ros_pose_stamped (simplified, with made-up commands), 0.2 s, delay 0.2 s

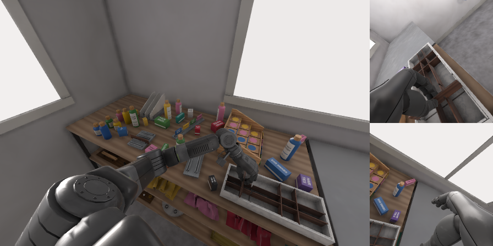R 572 -165 448, 0 0 -100, 100 0 0, 96, tips 15 -12 123, 21 106 124, 4 106 125, -13 107 122, -28 104 102. L 483 93 78, 3 -7 -100, -19 98 -7, 0, tips 14 -41 124, 23 -55 125, 7 -54 125, -10 -43 56, -22 -42 51. Base. Head 42 36. Camera 65 58 642, 59 54 -60, 67 -74 -1
right_pose: {position: {x: 0.5716, y: -0.1650, z: 0.4476}, orientation: {x: -0.707, y: -0.707, z: -0.001, w: 0.000}}
right_gripper: {position: 0.0960}
right_thumb: {thumb_x: 0.0149, thumb_y: -0.0120, thumb_z: 0.1231}
right_index: {index_x: 0.0211, index_y: 0.1056, index_z: 0.1242}
right_middle: {middle_x: 0.0039, middle_y: 0.1063, middle_z: 0.1253}
right_ring: {ring_x: -0.0125, ring_y: 0.1067, ring_z: 0.1216}
right_little: {little_x: -0.0281, little_y: 0.1043, little_z: 0.1022}
left_pose: {position: {x: 0.4825, y: 0.0934, z: 0.0775}, orientation: {x: -0.094, y: 0.995, z: -0.035, w: 0.013}}
left_gripper: {position: 0.0000}
left_thumb: {thumb_x: 0.0141, thumb_y: -0.0406, thumb_z: 0.1244}
left_index: {index_x: 0.0231, index_y: -0.0547, index_z: 0.1249}
left_middle: {middle_x: 0.0070, middle_y: -0.0537, middle_z: 0.1254}
left_ring: {ring_x: -0.0099, ring_y: -0.0431, ring_z: 0.0561}
left_little: {little_x: -0.0217, little_y: -0.0415, little_z: 0.0507}
base: {forward: 0.0000, left: 0.0000, turn_left: 0.000}
head: {pan: 0.732, tilt: 0.630}

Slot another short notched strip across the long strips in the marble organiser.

right_pose: {position: {x: 0.5717, y: -0.1650, z: 0.4476}, orientation: {x: -0.707, y: -0.707, z: 0.000, w: 0.000}}
left_pose: {position: {x: 0.4833, y: 0.0947, z: 0.0722}, orientation: {x: -0.100, y: 0.994, z: -0.037, w: 0.008}}
left_thumb: {thumb_x: 0.0148, thumb_y: -0.0611, thumb_z: 0.1155}
left_index: {index_x: 0.0217, index_y: -0.0452, index_z: 0.1214}
left_middle: {middle_x: 0.0052, middle_y: -0.0436, middle_z: 0.1195}
left_ring: {ring_x: -0.0100, ring_y: -0.0434, ring_z: 0.0560}
left_little: {little_x: -0.0213, little_y: -0.0415, little_z: 0.0506}
base: {forward: 0.0000, left: 0.0002, turn_left: 0.000}
